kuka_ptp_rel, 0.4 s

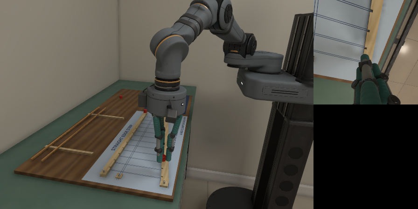R joints -34 -29 61 59 -19 70 74, 411 521 872, 0 0 -100, -50 -86 0, 14. Torso joints 771. Base. Camera 332 1069 1224, 17 -92 -34, -98 -20 4

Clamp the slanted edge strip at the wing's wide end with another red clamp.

PTP_REL {A1 -8.34, A2 6.89, A3 8.33, A4 -13.09, A5 -1.98, A6 5.85, A7 -0.55}
GRIP(7.5)
